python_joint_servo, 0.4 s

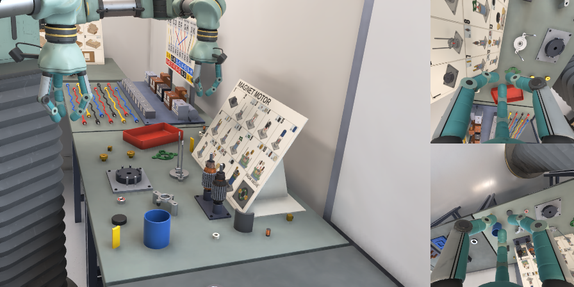R joints 96 29 -82 112 -123 121 132, 444 -97 1081, -1 0 -100, 0 100 0, 24, tips 0 -20 147, 17 10 147, -17 10 147. L joints 100 61 -95 96 -123 114 -93, 496 393 1050, -1 0 -100, 0 -100 0, 14, tips 0 15 147, 13 -7 147, -13 -8 147. Torso joints 417. Base. Camera 1132 -734 1378, -43 83 -36, 87 48 8
right.servo_j([1.674, 0.511, -1.440, 1.946, -2.143, 2.106, 2.304])
right.gripper.move(0.024)
right.move_thumb(0.000, -0.020, 0.147)
right.move_index(0.017, 0.010, 0.147)
right.move_middle(-0.017, 0.010, 0.147)
left.servo_j([1.741, 1.068, -1.653, 1.668, -2.143, 1.992, -1.629])
left.gripper.move(0.014)
left.move_thumb(0.000, 0.015, 0.147)
left.move_index(0.013, -0.007, 0.147)
left.move_middle(-0.013, -0.008, 0.147)
torso.move(0.417)
base.move(0.000, 0.000, 0.000)

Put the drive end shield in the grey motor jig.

right.servo_j([1.674, 0.507, -1.442, 1.939, -2.144, 2.106, 2.301])
left.servo_j([1.738, 1.067, -1.653, 1.661, -2.142, 1.988, -1.634])
left.gripper.move(0.015)
left.move_index(0.014, -0.007, 0.147)
left.move_middle(-0.014, -0.008, 0.147)
base.move(0.005, 0.002, -0.013)
